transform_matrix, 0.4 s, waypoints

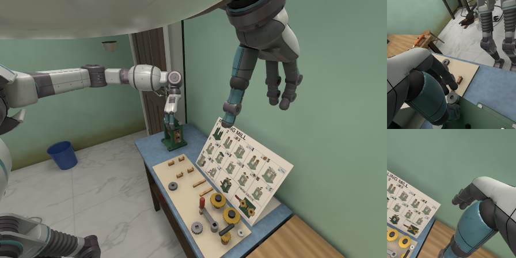R 578 -380 567, 0 0 -100, 100 0 0, 119, tips 21 -14 152, 30 130 154, 6 130 155. L 672 218 187, 0 0 -100, 60 80 0, 30, tips 22 -33 153, 33 -83 155, 9 -83 155. Camera 310 -566 721, 46 70 -56, 83 -55 -1
right matrix: -0.001 1.000 0.003 0.578 1.000 0.001 -0.002 -0.380 -0.002 0.003 -1.000 0.567; gripper: 0.119; thumb: 0.021 -0.014 0.152; index: 0.030 0.130 0.154; middle: 0.006 0.130 0.155
left matrix: -0.803 0.596 -0.002 0.672 0.596 0.803 -0.001 0.218 0.001 -0.003 -1.000 0.187; gripper: 0.030; thumb: 0.022 -0.033 0.153; index: 0.033 -0.083 0.155; middle: 0.009 -0.083 0.155

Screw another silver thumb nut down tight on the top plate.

right matrix: -0.001 1.000 0.003 0.579 1.000 0.001 -0.002 -0.381 -0.002 0.003 -1.000 0.566
left matrix: -0.813 0.582 -0.016 0.668 0.582 0.812 -0.035 0.200 -0.007 -0.038 -0.999 0.187; gripper: 0.023; thumb: 0.021 -0.033 0.153; index: 0.033 -0.084 0.155
